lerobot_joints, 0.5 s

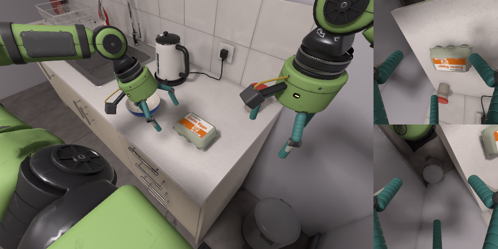R joints 112 2 -86 84 -69 97 -96, 406 75 296, 0 0 -100, 0 100 0, 102. L joints 44 114 -47 127 119 -61 28, 334 362 202, 23 -32 -92, -21 90 -37, 102. Torso joints 821. Camera 108 53 579, 49 45 -74, 68 -74 0
{"right_j1.pos": 111.7, "right_j2.pos": 2.0, "right_j3.pos": -86.1, "right_j4.pos": 83.9, "right_j5.pos": -68.8, "right_j6.pos": 96.6, "right_j7.pos": -96.1, "right_grip.pos": 100, "left_j1.pos": 43.5, "left_j2.pos": 114.3, "left_j3.pos": -47.1, "left_j4.pos": 127.2, "left_j5.pos": 119.1, "left_j6.pos": -60.6, "left_j7.pos": 27.7, "left_grip.pos": 100, "t1.pos": 821.0}

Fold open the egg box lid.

{"right_j1.pos": 111.7, "right_j2.pos": 2.1, "right_j3.pos": -86.0, "right_j4.pos": 84.0, "right_j5.pos": -68.8, "right_j6.pos": 96.6, "right_j7.pos": -96.0, "right_grip.pos": 100, "left_j1.pos": 42.2, "left_j2.pos": 108.7, "left_j3.pos": -68.6, "left_j4.pos": 125.9, "left_j5.pos": 118.4, "left_j6.pos": -32.7, "left_j7.pos": 22.3, "left_grip.pos": 100, "t1.pos": 821.0}
